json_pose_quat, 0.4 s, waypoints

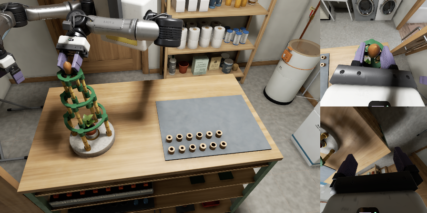R 619 -235 281, 0 0 -100, 0 -100 0, 94. L 598 118 433, 85 25 -47, 28 -96 0, 40. Base. Camera 1030 642 882, -63 -26 -73, -40 92 2
{"right": {"position": [0.619, -0.235, 0.281], "rotation": [0.000, 1.000, 0.000, 0.000], "gripper": 0.094}, "left": {"position": [0.598, 0.118, 0.433], "rotation": [0.074, -0.848, -0.120, -0.511], "gripper": 0.040}, "base": [0.000, 0.000, 0.000]}

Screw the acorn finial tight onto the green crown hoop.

{"left": {"position": [0.605, 0.120, 0.433], "rotation": [0.042, -0.945, -0.135, -0.296]}}
